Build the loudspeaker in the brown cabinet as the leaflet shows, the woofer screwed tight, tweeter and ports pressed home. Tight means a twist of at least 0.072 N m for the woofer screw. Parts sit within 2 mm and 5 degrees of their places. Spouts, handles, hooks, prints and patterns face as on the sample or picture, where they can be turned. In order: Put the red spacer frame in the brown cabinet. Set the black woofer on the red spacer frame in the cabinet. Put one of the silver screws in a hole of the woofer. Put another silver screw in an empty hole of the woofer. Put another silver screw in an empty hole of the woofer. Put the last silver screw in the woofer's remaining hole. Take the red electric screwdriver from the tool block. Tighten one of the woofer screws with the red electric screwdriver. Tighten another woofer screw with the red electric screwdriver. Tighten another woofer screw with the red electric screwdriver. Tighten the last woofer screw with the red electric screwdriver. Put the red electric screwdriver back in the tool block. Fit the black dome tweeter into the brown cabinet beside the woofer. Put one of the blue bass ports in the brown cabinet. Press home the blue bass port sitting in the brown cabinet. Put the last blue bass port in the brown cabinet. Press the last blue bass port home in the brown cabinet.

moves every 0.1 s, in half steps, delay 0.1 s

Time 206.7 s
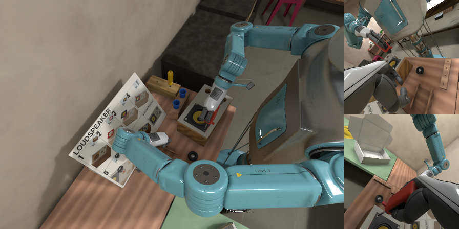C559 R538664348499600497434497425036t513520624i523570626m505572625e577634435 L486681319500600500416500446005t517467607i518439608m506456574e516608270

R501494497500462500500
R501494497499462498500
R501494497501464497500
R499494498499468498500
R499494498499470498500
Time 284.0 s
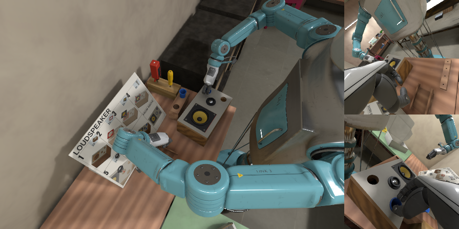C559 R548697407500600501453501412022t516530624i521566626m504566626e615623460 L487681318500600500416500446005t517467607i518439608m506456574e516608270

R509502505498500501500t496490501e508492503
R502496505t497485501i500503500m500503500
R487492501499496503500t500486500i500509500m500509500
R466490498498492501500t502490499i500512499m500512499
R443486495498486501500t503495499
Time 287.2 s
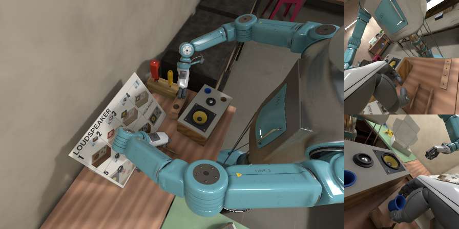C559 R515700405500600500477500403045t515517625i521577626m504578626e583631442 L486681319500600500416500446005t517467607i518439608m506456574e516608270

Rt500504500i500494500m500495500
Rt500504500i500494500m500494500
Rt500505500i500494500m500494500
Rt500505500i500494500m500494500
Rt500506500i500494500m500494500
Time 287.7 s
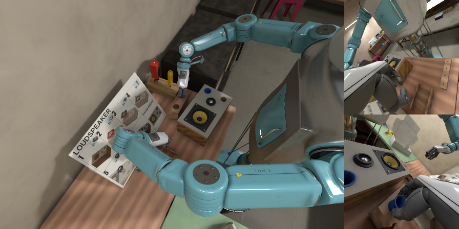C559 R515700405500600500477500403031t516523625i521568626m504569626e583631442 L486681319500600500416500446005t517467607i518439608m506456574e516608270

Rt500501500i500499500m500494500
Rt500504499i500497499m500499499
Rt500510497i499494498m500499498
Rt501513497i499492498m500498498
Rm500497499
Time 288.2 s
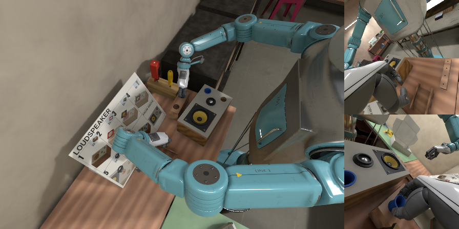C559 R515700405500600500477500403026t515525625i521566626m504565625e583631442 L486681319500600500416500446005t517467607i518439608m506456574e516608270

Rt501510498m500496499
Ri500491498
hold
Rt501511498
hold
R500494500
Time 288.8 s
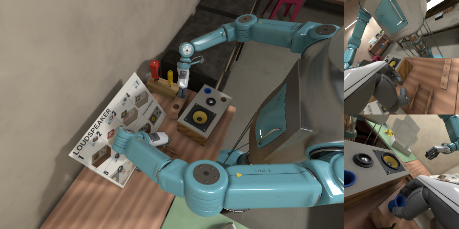C559 R515700405500600500477500403025t515526625i521566626m504565625e583631442 L486681319500600500416500446005t517467607i518439608m506456574e516608270

R500486500t501512497
R500468500i499491497
R500448500i499490497
R509438500500496500500t501512497
R526438495500492500500e518464525
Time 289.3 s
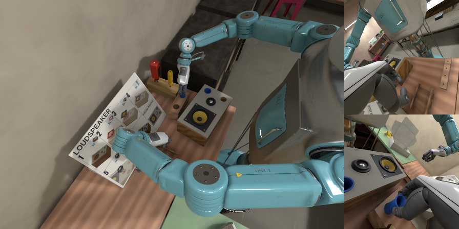C559 R515692405500600500477500403024t515526624i521566626m504565625e583628443 L486681319500600500416500446005t517467607i518439608m506456574e516608270

R548440490500488500500t501513497m500496499e530464533
R568442485500482500500e540466537
R584450482500476500500
R597460481499472498500
R602474479499470498500
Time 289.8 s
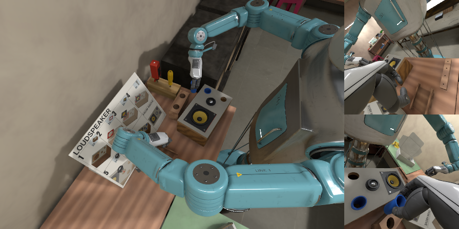C559 R531678401499600501493501400024t515526624i521566626m504565625e592620452 L486681319500600500416500446005t517467607i518439608m506456574e516608270

R607488479499470498500
R606504477499470498500e549494522
R606514477499470498500e548496518
R596520479499472498500e541502514
R580524484499476498500e533508510
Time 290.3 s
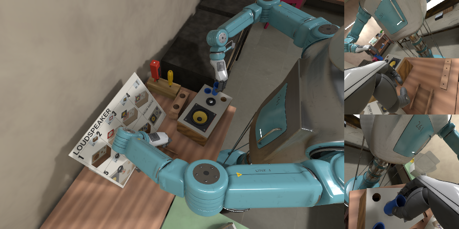C559 R558677396499600501519501402024t515526624i521566626m504565625e606618458 L486681319500600500416500446005t517467607i518439608m506456574e516608270

R556524488499484498500e522508505
R532522492499490498500
R516516497
hold
hold
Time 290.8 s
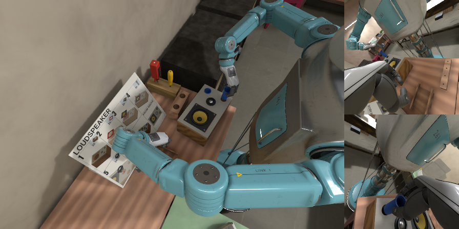C559 R568682394500600500529500404024t515526624i521566626m504565625e611619460 L486681319500600500416500446005t517467607i518439608m506456574e516608270

hold
R498506501496500500500
R499510503494500501500
R499514503494500501500
R501516502496500500500
R501516502
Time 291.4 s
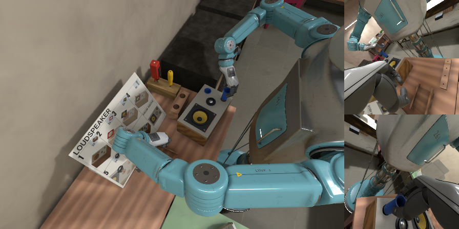C559 R568684394500600497529497404024t515526624i521566626m504565625e612620460 L486681319500600500416500446005t517467607i518439608m506456574e516608270

R500512500498500501500
R500508500
hold
R500500500
hold
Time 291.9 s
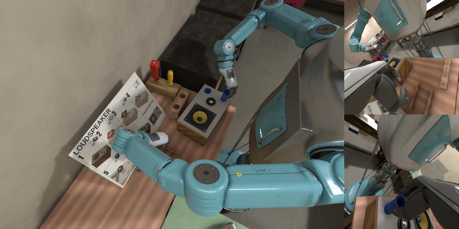C559 R568687394500600495529496405024t515526624i521566626m504565625e612622459 L486681319500600500416500446005t517467607i518439608m506456574e516608270

hold
R500510500
R500522500
R500540500
R500550500
R500544500
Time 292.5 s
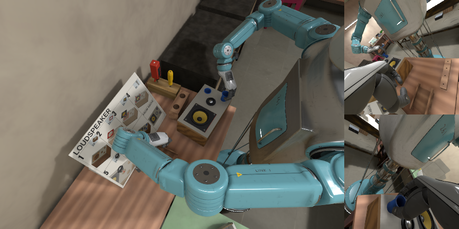C559 R568692394500600495529495405024t515526624i521566626m504565625e612624459 L486681319500600500416500446005t517467607i518439608m506456574e516608270

R500530500t501510498i500492498
R500516500t500503499i500497499m500499499
Rt500499500i500501500m500501500
Rt500499500i500501500m500502500
Rt500498500i500502500m500502500
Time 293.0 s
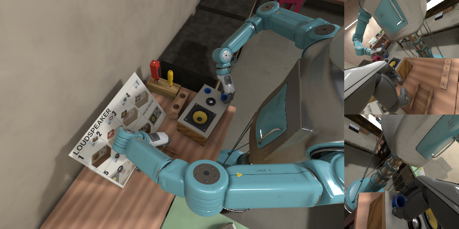C559 R568698394500600495529496405026t515526624i521567626m504566625e611626458 L486681319500600500416500446005t517467607i518439608m506456574e516608270

Rt500497500i500502500m500502500
Rt500493500i500506500m500506500
Rt500489501i500507500m500508500
Rt500488501
Rt500489501i500502500
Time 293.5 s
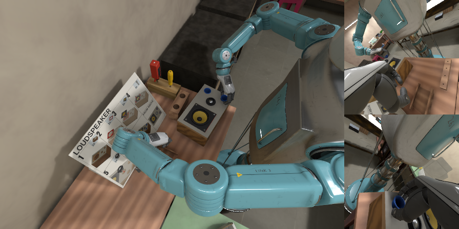C559 R568698394500600495529496405037t515522624i521574626m504574625e611627458 L486681319500600500416500446005t517467607i518439608m506456574e516608270

Rt500491500
Rt500492500
Rt500501501i500496500m500497500
R501500502502500499500t500510501i500494500m500495500
R500496500504500500500t500512500i500494500m500495500
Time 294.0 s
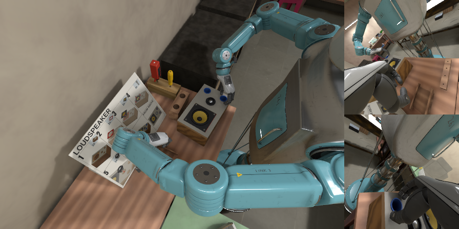C559 R568697394500600496529496405043t515516625i521573626m504574625e611626458 L486681319500600500416500446005t517467607i518439608m506456574e516608270

R499492498506500499500t500506500i500494500m500495500
R499490498i500495500m500495500
R501494497502500499500t500504499i500497499m500499499
R500500500t501509498i499495498m500498499
R500506500t500503500i500499500m500498500
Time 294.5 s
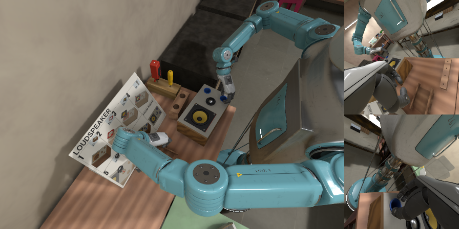C559 R568696394500600499529499404026t515526624i521565625m504568625e610626458 L486681319500600500416500446005t517467607i518439608m506456574e516608270

R500512500t500501500i500499500m500499500
R500518500t500505499i500497500m500498500
R500522500t499499500i500501500m500499500
R502526499500500500500e495504498
R502532499
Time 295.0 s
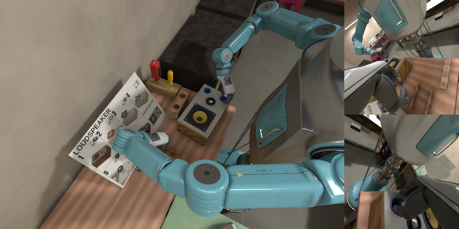C559 R568697394500600500529500404020t516530623i521564625m504565625e610626458 L486681319500600500416500446005t517467607i518439608m506456574e516608270

hold
Rt498500501i500499500
Rt499504500i500495499m500498500
Rt499509498i500492498m500496499
hold
R505526502t499508499i499495499m500498499
R507518501t498503500i499499499m500500499
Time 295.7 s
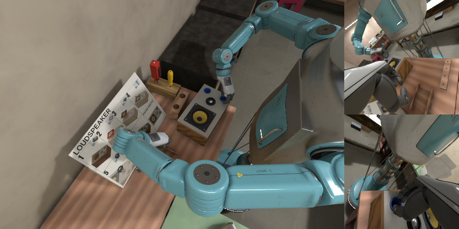C559 R568698394499600501529502404019t518530623i521563625m504564625e609625458 L486681319500600500416500446005t517467607i518439608m506456574e516608270

R510510502t498498501i500503500m500503500
R510500502t498495501i500505500m501504500
R507492501t499495502i500505501
R503484501t500494502
R500470500t500498500
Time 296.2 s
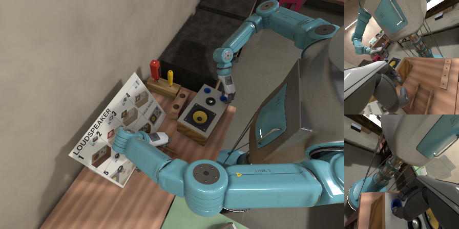C559 R569696394500600500529500404028t515526624i521568625m504568625e610625458 L486681319500600500416500446005t517467607i518439608m506456574e516608270

R498452501
R498440501497500499500
R501436502t500501500
R501446502
R500462500499500498500
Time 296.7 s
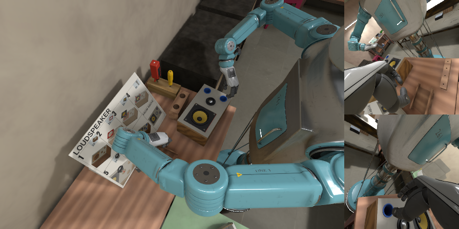C559 R569683394500600499529499404029t515525624i521569625m505569625e612621460 L486681319500600500416500446005t517467607i518439608m506456574e516608270

R500480500
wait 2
R500500500
hold
Rt500496500i500503500m500503500 Lt500503500i499497500
Rt500491500i500509500m500509500 Lt500508501i499491500
Rt500486500i500514500m500514500 Lt499513500i498487500
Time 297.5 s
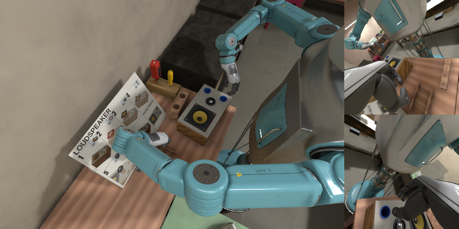C559 R569679394501600498529498404030t515525624i521569625m505569625e613619460 L486681319500600500416500446006t517468607i518438608m506456574e516608270

Rt500483500i500516500m500516500 Lt498514503i497484503
Rt500482500i500517500m500517500 Lt497516510i498483512
Rt500482500i500517500m500517500 Lt498516515i499483517
Rt501482499i500517499m500518500 Lt502519513i500483512
Rt501487498i500512498m500513500 Lt502518507i500486504
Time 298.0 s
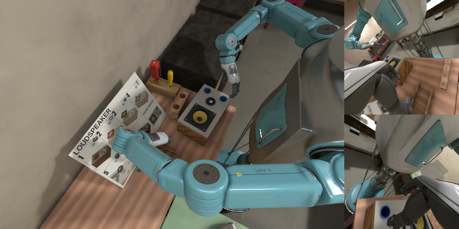C559 R569679394501600498529498404078t515501625i521594626m504593625e613619460 L486681319500600500416500446040t515490617i515413620m506456574e516608270

Lt501515502i501490500
Li501492499
Lt498505499
hold
Lt499502499
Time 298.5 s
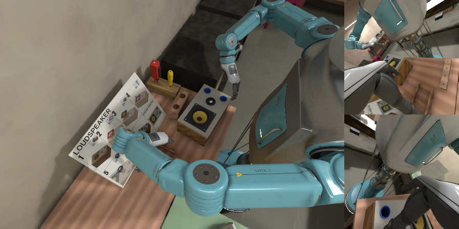C559 R569679394501600498529498404096t516488623i521602625m504606625e613619460 L486681319500600500416500446071t516511623i516394624m506456574e516608270

hold
hold
hold
hold
hold
